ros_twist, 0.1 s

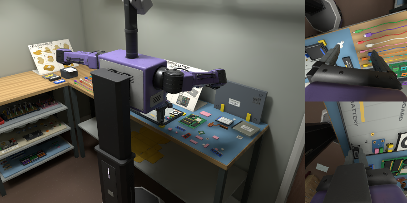R 247 -48 44, 0 0 -100, 100 -9 0, 19. L 301 420 131, 0 0 -100, 50 87 0, 94. Base. Camera -841 -836 840, 70 55 -45, 62 -78 1

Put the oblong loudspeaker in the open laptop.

right_twist: {linear: {x: 0.004, y: 0.003, z: -0.023}, angular: {x: 0.00, y: 0.00, z: 0.00}}
right_gripper: {position: 0.009}
left_twist: {linear: {x: 0.000, y: 0.000, z: 0.000}, angular: {x: 0.00, y: 0.00, z: 0.00}}
left_gripper: {position: 0.094}
cmd_vel: {linear: {x: 0.000, y: 0.000}, angular: {z: 0.00}}
